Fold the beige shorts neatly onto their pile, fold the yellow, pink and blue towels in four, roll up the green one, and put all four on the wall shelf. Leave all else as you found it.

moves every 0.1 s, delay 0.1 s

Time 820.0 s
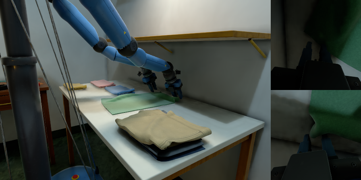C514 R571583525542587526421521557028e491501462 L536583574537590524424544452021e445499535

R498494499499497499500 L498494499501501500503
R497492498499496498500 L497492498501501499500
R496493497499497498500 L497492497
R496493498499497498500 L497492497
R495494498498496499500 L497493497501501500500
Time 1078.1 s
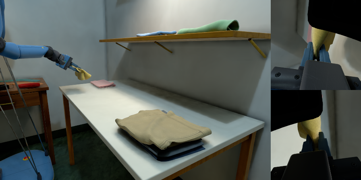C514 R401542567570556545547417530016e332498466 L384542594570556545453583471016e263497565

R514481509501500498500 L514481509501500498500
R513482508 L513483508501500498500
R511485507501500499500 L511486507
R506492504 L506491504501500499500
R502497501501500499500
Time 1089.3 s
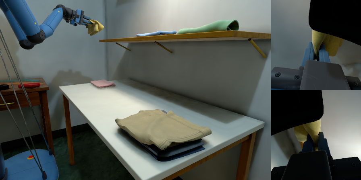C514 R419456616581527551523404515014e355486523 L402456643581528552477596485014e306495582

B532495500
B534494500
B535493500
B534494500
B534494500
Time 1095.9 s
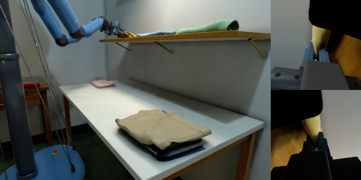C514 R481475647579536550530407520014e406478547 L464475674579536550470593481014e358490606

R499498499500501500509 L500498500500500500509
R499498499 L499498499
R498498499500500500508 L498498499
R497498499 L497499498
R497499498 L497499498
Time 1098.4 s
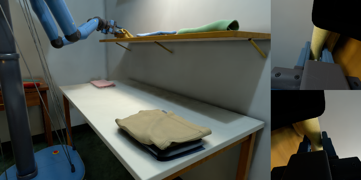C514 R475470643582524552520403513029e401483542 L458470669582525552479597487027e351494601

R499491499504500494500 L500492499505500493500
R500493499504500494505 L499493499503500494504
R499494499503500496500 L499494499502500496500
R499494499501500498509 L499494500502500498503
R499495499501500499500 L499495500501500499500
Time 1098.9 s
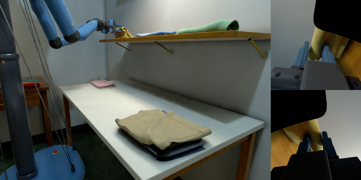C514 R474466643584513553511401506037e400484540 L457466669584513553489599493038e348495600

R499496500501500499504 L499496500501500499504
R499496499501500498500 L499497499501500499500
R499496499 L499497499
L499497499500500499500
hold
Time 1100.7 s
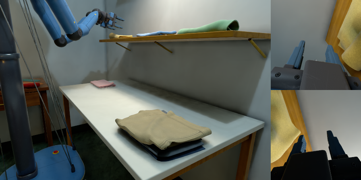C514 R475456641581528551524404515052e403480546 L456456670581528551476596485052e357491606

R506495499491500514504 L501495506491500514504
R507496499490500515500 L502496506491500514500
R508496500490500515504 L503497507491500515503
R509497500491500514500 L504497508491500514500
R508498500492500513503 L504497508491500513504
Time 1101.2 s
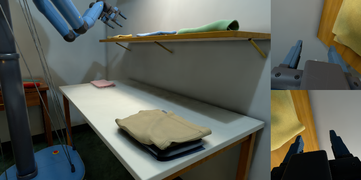C514 R478454640570557544548417530064e411469556 L457454674570556545453583470064e371480617

R508498500493500512500 L504498507492500512500
R508499500493500511500 L504498507493500511500
R508500500494500509500 L503500506494500510500
R507500500495500508500 L503500505495500508500
R503499500497500505500 L502500503497500504500
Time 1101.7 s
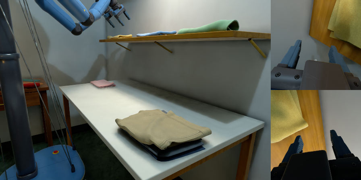C514 R483453641555576535564434540067e420456563 L459453678555576535436565460068e382467625

R501499500499500501503 L500499501499500501503
hold
hold
R499499499
hold
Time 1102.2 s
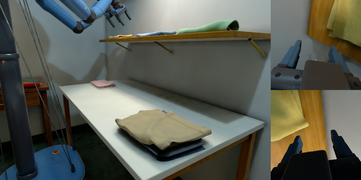C514 R484453641552579533566438542070e422453564 L460453679552579533434562458070e384465627

hold
hold
hold
L501506497498500504503
L502514493495500508507
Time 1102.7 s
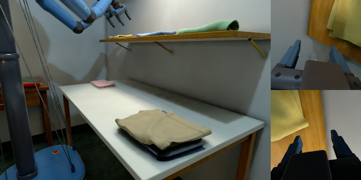C514 R484453641552579533566438542070e422453564 L460453679552578533434562458071e384465627

L503518491494499510500
L503519490493499511513
L503520490492500512500
L503521491491500513506
L502521492491500514500
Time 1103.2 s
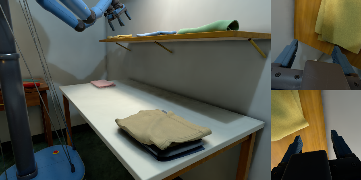C514 R484453641552579533566438542070e422453564 L461463674536590523424543452084e388460626

L502521492490500515504
L501520492490500515500
L501518494491500514500
L501516496492500513500
L502514498493500511500
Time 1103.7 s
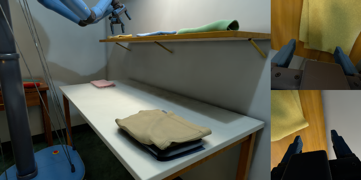C514 R484453641552579533566438542070e422453564 L462475670509599506416511446094e395449628

L501513499494500509500
L500512499495500507500
L500510499497500505500
L499508500498500503500
L499505500
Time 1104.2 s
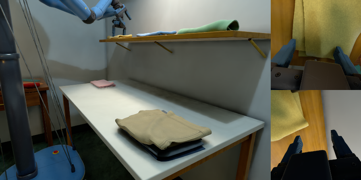C514 R484453641552579533566438542070e422453564 L463482670493600496416492446094e400436631

L500501500
hold
hold
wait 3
L500501500
hold
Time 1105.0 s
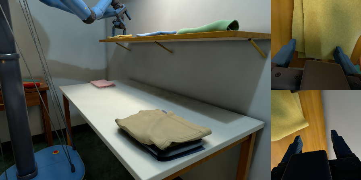C514 R484453641552579533566438542070e422453564 L463483670492600495416490446094e400435631

hold
hold
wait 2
L499501500
hold
L500502500
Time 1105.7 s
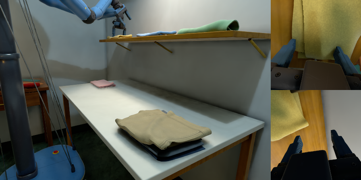C514 R484453641552579533566438542070e422453564 L463484670492600495416490446094e400435631

hold
hold
L499502500
hold
hold
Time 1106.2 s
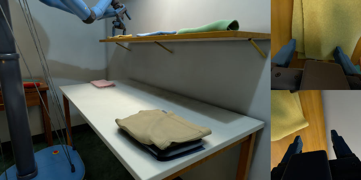C514 R484453641552579533566438542070e422453564 L463484670492600495416490446094e400435631

hold
L500501501500500500496
L501501501
L502502501
L502502501500500501496
L502501501
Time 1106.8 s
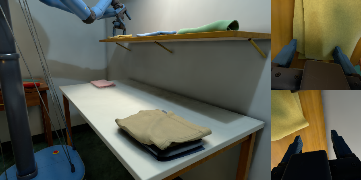C514 R484453641552579533566438542070e422453564 L463484670492600495416490446086e400435631

L502501501500500500496
L502502502
L502502502499500500496
L502501502
L502501501500500500496
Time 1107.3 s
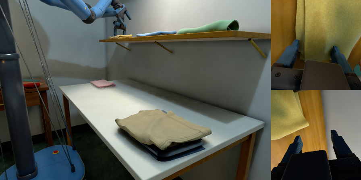C514 R484453641552579533566438542070e422453564 L464484671491599494416490447078e401430632

L502502501
L502501501500500500496
L502501501
hold
hold
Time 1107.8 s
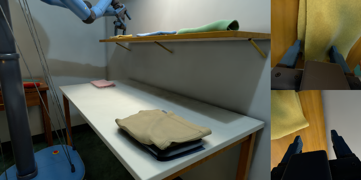C514 R484453641552579533566438542070e422453564 L465484671491599494416489447071e402426633

L500502500500500500505
L499502500501500499509
L498501499
L497502498500500500514
L497502498500501500500
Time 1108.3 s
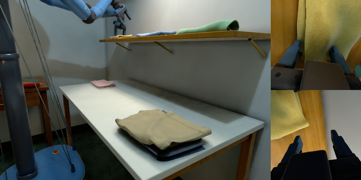C514 R484453641552579533566438542070e422453564 L464484671492600495416491446080e401431632

L498501499501501499505
L498502498
L497502498500500500504
L497502498500500500500
L498502499500500499500
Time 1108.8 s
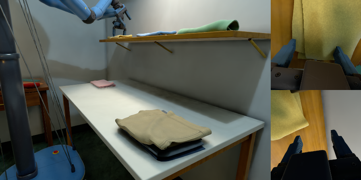C514 R484453641552579533566438542070e422453564 L463484670493600496416492447093e400436631

L498501499
hold
hold
hold
L499497499502500498500
L499493499503500496500
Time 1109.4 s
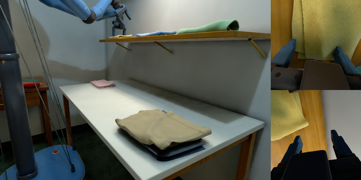C514 R484453641552579533566438542070e422453564 L463484670494600496416493447093e399438631

L498490498504500494500
L497487498505500492500
L495486497506500491500
L494485497507500489500
L492486496508500487500
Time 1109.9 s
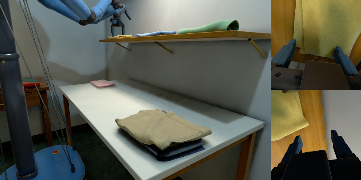C514 R484453641552579533566438542070e422453564 L462479669507600505416508447093e395450628

L490487496509500486500
L487487495509500486500
L485487494509500487500
L484489494508500488500
L484490495507500488500
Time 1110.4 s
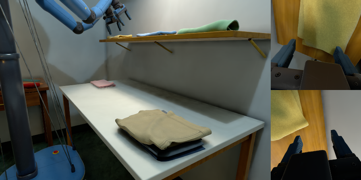C514 R484453641552579533566438542070e422453564 L456472667530594519421535450093e384467622

L485492495506500490500
L487494495505500492500
L493496497503500495500
hold
hold
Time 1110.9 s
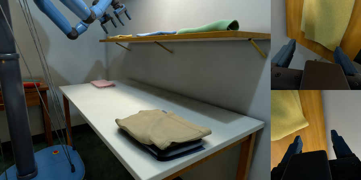C514 R484453641552579533566438542070e422453564 L448467664547583530430556456093e375477617

hold
hold
hold
L498505500
L498510500
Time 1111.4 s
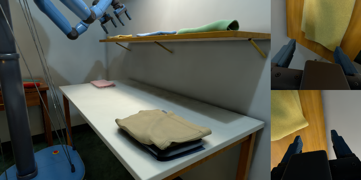C514 R484453641552579533566438542070e422453564 L449467664547583530430556456093e375477617

L498512501500500501500
L498510501
L499509500
L500507500
L500506500499500501500
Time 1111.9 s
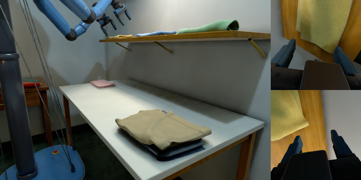C514 R484453641552579533566438542070e422453564 L448473665546584530429555456093e373480616

L500504500
L502503502
L504502503500500501500
L505500503499500502500
L506499503
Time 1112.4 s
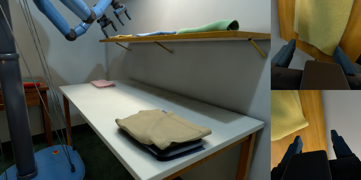C514 R484453641552579533566438542070e422453564 L449475666545585529428553455093e373479616

L506499503
L506498503500500501500
L507498503499500501500
L507499503
L506499504500500501500
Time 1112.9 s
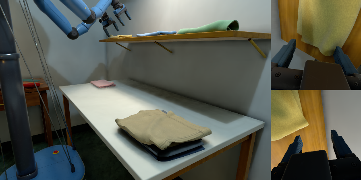C514 R484453641552579533566438542070e422453564 L452475667543586528427551454093e376476618

L506498503500500501500
L504499502
hold
hold
hold
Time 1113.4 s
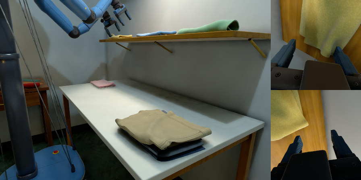C514 R484453641552579533566438542070e422453564 L455475669542587527427550454093e378474619

hold
L499501499499500502497
L498502498498500503500
L498503498497500503500
L498503498497500504497
L498502499497500504500
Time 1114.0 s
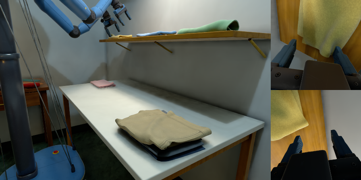C514 R484453641552579533566438542070e422453564 L454476668539589525425546453090e379473620

L497503498497500504497
L497503498498500503500
L497502498499500502497
L497503497499500502500
L496503497499500502497
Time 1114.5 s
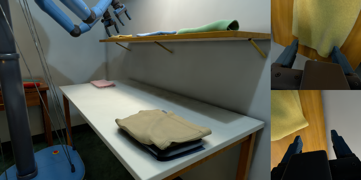C514 R484453641552579533566438542070e422453564 L453477668533592521422539451081e380472621

L496503497
L496503497499500501497
L496503497
L496502498499499501497
L496501498
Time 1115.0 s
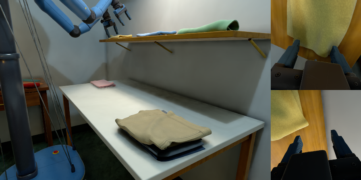C514 R484453641552579533566438542070e422453564 L451479666531593519421537450075e379473620

L498500498500500500497
L499500499
L499500499500500500497
hold
L499499499500500500497
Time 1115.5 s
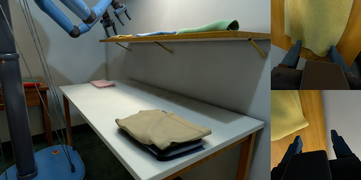C514 R484453641552579533566438542070e422453564 L450479665530593519421536450067e379473620

hold
L499500500500500500497
hold
L500500500500500500497
hold
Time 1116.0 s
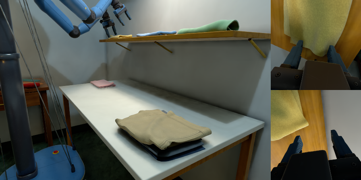C514 R484453641552579533566438542070e422453564 L449479665530593519421536450061e379474620

L500499499500500500497
hold
L500499500500500500497
hold
L500500500500500500497
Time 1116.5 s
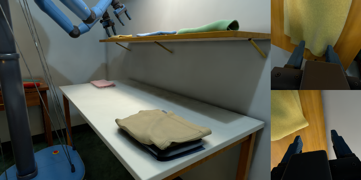C514 R484453641552579533566438542070e422453564 L450479665530593519421536450052e379473620

hold
L499500500500500500497
hold
L500499499500500500497
L500499499
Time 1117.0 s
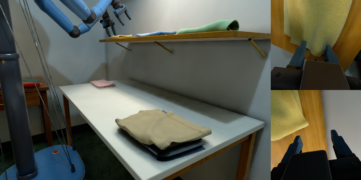C514 R484453641552579533566438542070e422453564 L449479665530593519421536450046e379474620

L500500500500500500497
hold
L500500500500500500497
hold
L500499500500500500497
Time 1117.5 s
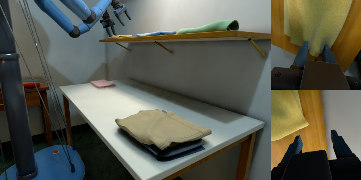C514 R484453641552579533566438542070e422453564 L450479665530593519421536450037e379473620

hold
L499500499500500500497
L499500499
L500500500500500500497
L500499500
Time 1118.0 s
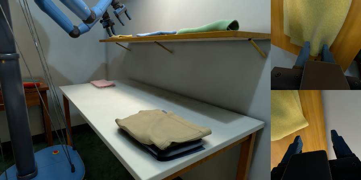C514 R484453641552579533566438542070e422453564 L449479665530593519421536450031e379474620

L500499500500500500497
hold
L500500500500500500497
hold
L499500499500500500497
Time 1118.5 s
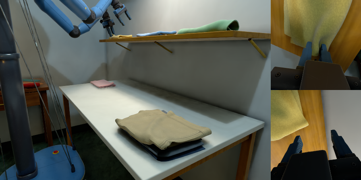C514 R484453641552579533566438542070e422453564 L450479665530593519421536450022e379473620

hold
L500499500500500500497
L500499500
hold
L500500500500500500497
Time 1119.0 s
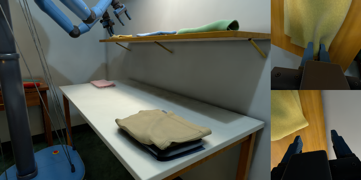C514 R484453641552579533566438542070e422453564 L450479665530593519421536450016e379473620

hold
L499500499500500500497
hold
hold
L500499500
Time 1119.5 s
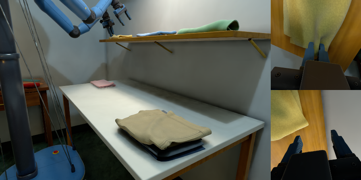C514 R484453641552579533566438542070e422453564 L449479665530594519421535450013e379474620

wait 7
L500499500500500500494
L500499500500501500494
L499500499501501500494
L499500499
L500499500500500500494
L501498500500500499495
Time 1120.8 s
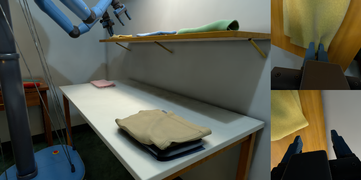C514 R484453641552579533566438542070e422453564 L449479665530593519421536450008e379474619

L501498500
L501497501500500500500
L502495501
L502495501
L502494502
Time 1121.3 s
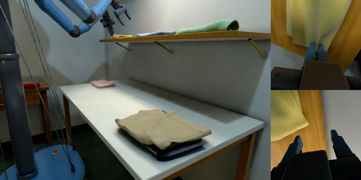C514 R484453641552579533566438542070e422453564 L450478666531593519421536450008e379473620

L502493502
hold
hold
L500500500
L500499500
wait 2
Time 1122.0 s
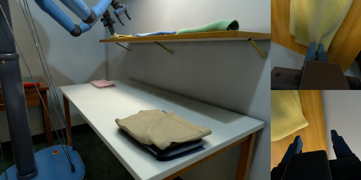C514 R484453641552579533566438542070e422453564 L451476666531593519421536450008e381471621

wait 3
L500499499500500500510
L500499499500500500509
hold
hold
L499500500500500500497
L499500500500500500491
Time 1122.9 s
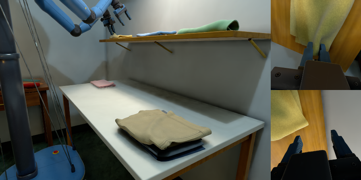C514 R484453641552579533566438542070e422453564 L451475666531593519421536450015e381471621

hold
L500499500500500500506
hold
hold
hold
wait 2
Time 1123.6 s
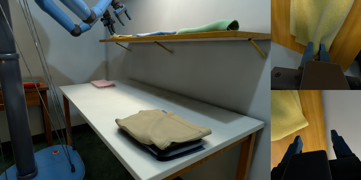C514 R484453641552579533566438542070e422453564 L451475666530593519421536450016e381471621

hold
L500497500
L501495500500500499500
L502494501501500499500
L501494501501500499500
L501494500
L501493501501500499500
